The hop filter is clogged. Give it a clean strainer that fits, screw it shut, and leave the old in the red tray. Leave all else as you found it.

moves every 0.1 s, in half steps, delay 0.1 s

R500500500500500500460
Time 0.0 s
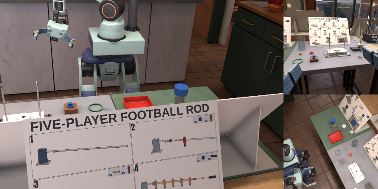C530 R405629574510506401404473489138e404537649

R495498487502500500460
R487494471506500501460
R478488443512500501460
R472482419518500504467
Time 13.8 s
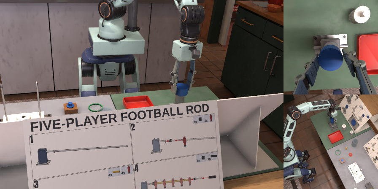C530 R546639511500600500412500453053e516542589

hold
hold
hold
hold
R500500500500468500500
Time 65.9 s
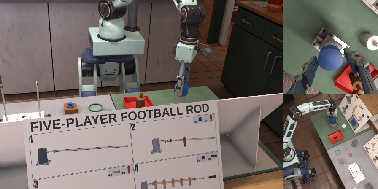C530 R545640511500600500474500403066e514541588

R500500500500392500500
R500500500500392500500
R500500500500390500500
R500500500500392500500
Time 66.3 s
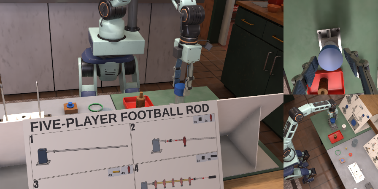C530 R546640511500600500552500415066e509540585

R500500500500392500500
R500500500500392500500
R500500500500392500500
R500500500500392502500
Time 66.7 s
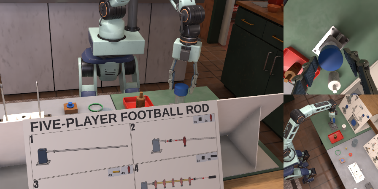C530 R546640511500600500598500480066e504539582

R500500500500392502500
R500500500500392500500e485500490
R500500500500394500500
R500500500500394500500
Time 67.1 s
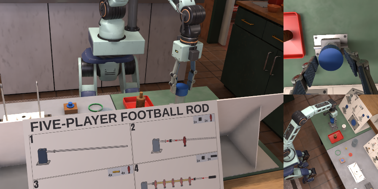C530 R545640511500600500581500558066e500539579

R500500500500392500500
R500500500500390500500
R500500500500390500500
R500500500500392500500
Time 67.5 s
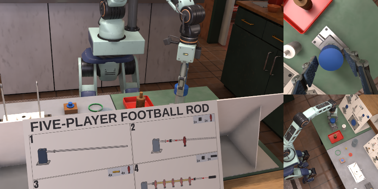C530 R546640511500600500513500599066e495539576

R500500500500392500500
R500500500500394500500
R500500500500392500500
R500500500500392500500
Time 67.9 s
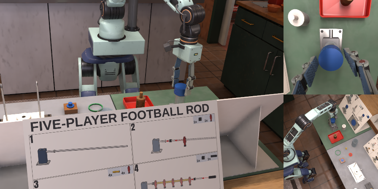C530 R545640511500600500437500578066e491541573

R500500500498392500500
R500500500498390500500
R500502500500394500500
R500502500500406500500
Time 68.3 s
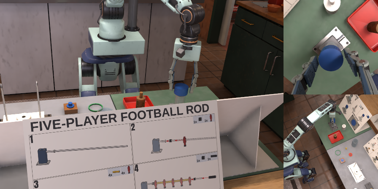C530 R545639511500600499400500508066e486542570

R500500498500424500481
R500500500500456500500
hold
R500500500500498500500
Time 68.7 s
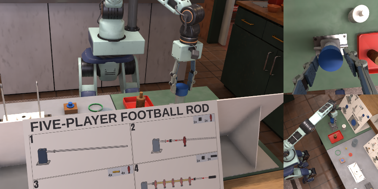C530 R545640511500600500411500454058e483544567

hold
hold
R500500500500500500492
hold
hold
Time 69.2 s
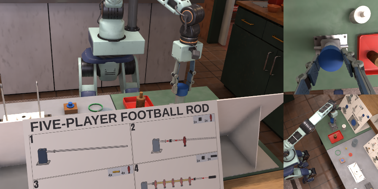C530 R546640511500600500412500453053e483545567

R500500500500532500500
R500500500500566500500
R500500500500590500500
R500500500500604500500
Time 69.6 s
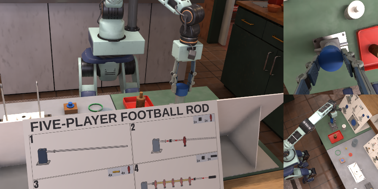C530 R545640511500600500403500475053e484544568

R500500500500610500500
R500500500500612500500
R500500500500610500500
R502500500500610498500
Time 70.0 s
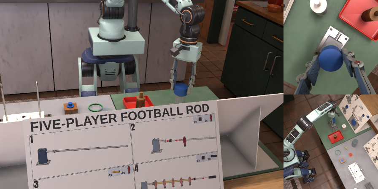C530 R545640511500600500415500553053e489541572

R502500500500612498500
R502500500500612500500
R502500500500612500500
R502500500500610498500
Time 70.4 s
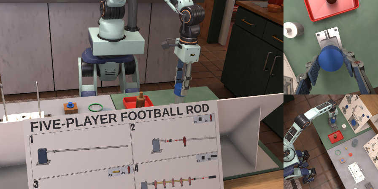C530 R545640511500600500483500598053e494540575

R502500498500610498500
R502500498500610500500
R502500498500610500500
R502500498500612498500
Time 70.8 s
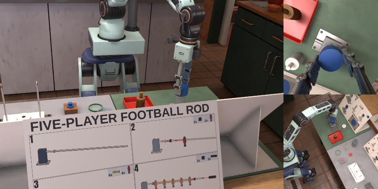C530 R545640511499600500561500580053e498539578

R500500498500612498500
R500500496500610498500
R500500496500612498500
R500500498498612498500
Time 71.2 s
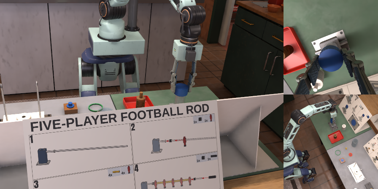C530 R546640511499600500600501508053e503539581

R500500498498610498500
R498500498498610498500
R498500498498610498500
R498500498498612500500
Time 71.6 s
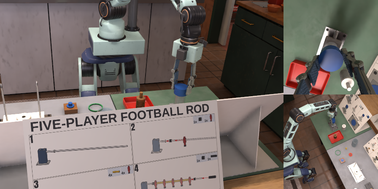C530 R546640511500600501573501431053e508540584

R498500498498610500500
R498500498498612500500
R498500500498612500500
R498500500498610500500
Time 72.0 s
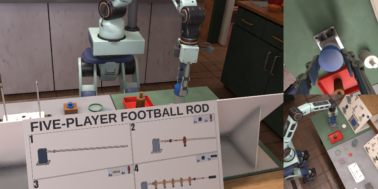C530 R546640511500600501498501400053e513541587

R498500500500596500500
R498500500500580502500
R498500500500564502500
R498500502500552500500
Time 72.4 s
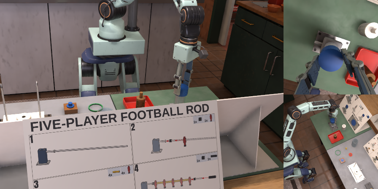C530 R546640511501600500433500426053e517543589

R498500502500542500500
R500500500500534502500
R500500498500520502500
hold
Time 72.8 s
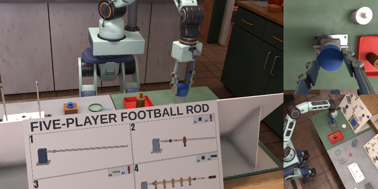C530 R546640511500600500413500450053e519544590

hold
R500500500500502500522
hold
R500500500
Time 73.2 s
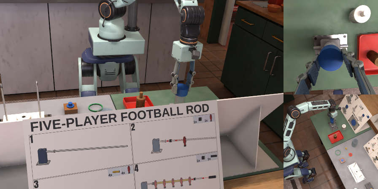C530 R546640511500600500412500453055e519544590

hold
R500498500498498500515
R500488500496496498500
R500474502492494497500
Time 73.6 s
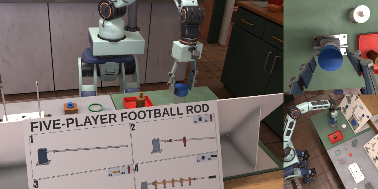C530 R546640511500600500412500453080e519544591

R498454504484490494500
R495438510479484490500
R486430523475482487500
R479434534473482489500
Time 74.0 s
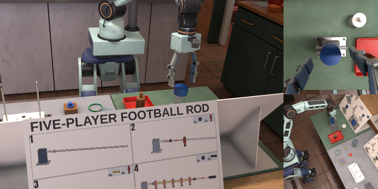C530 R545631512505599489416499446090e515535599

R476440544475482489500
R474448544477482490500
R479464534483486492500
R488478521490492497500
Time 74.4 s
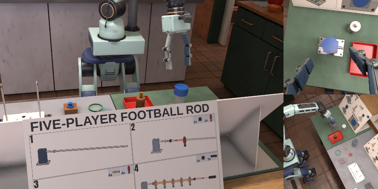C530 R540618520517594472424494436090e498519616

R495490508
R500498502500500500500
hold
hold
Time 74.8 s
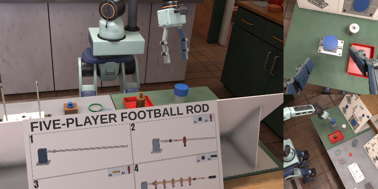C530 R538615523520593468426492433090e491516620

hold
hold
hold
hold
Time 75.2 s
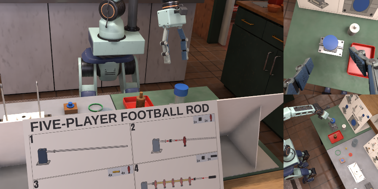C530 R538615523520593468426493433090e492516620

hold
hold
hold
hold
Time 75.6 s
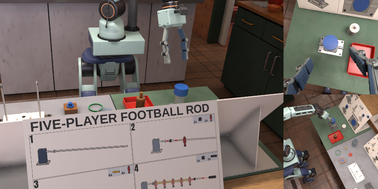C530 R538615523520593468426493433090e492516620

done
